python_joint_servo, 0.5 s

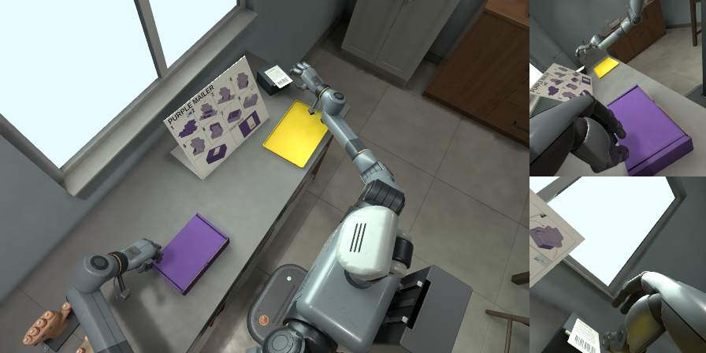R joints -3 41 20 67 -34 12 72, 567 -686 161, 71 -26 -66, 62 -21 76, 39, tips 17 19 123, 26 74 125, 6 75 124, -15 75 121. L joints 50 65 -52 75 -62 80 100, 538 223 177, -9 0 -100, 7 100 0, 10, tips 17 -34 123, 25 -60 125, 6 -60 124, -14 -61 121. Torso joints 665. Camera 189 248 1232, 19 -40 -90, -83 -55 6
right.servo_j([-0.047, 0.724, 0.351, 1.162, -0.595, 0.207, 1.265])
right.gripper.move(0.039)
right.move_thumb(0.017, 0.019, 0.123)
right.move_index(0.026, 0.074, 0.125)
right.move_middle(0.006, 0.075, 0.124)
right.move_ring(-0.015, 0.075, 0.121)
left.servo_j([0.868, 1.140, -0.913, 1.317, -1.083, 1.397, 1.742])
left.gripper.move(0.010)
left.move_thumb(0.017, -0.034, 0.123)
left.move_index(0.025, -0.060, 0.125)
left.move_middle(0.006, -0.060, 0.124)
left.move_ring(-0.014, -0.061, 0.121)
torso.move(0.665)

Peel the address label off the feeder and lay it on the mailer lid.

right.servo_j([-0.052, 0.734, 0.345, 1.171, -0.591, 0.199, 1.275])
right.move_middle(0.006, 0.075, 0.125)
left.servo_j([0.875, 1.145, -0.913, 1.321, -1.079, 1.400, 1.747])
left.move_thumb(0.017, -0.033, 0.124)
left.move_index(0.025, -0.060, 0.124)
left.move_middle(0.006, -0.061, 0.124)
left.move_ring(-0.014, -0.060, 0.121)
torso.move(0.615)
